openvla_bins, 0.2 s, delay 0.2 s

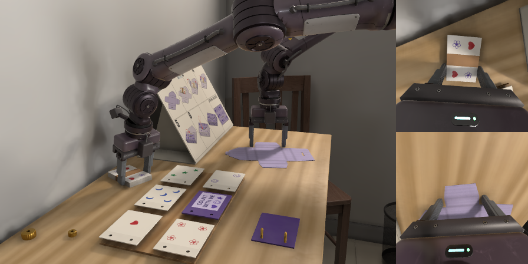R 227 36 1230, 1 96 29, 100 1 -7, 92. L -165 111 979, -14 89 43, 71 -21 67, 69. Base. Camera 406, -1 -96 -29

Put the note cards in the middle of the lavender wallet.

127 107 131 128 128 128 214 129 118 124 128 128 128 146 128 128 128
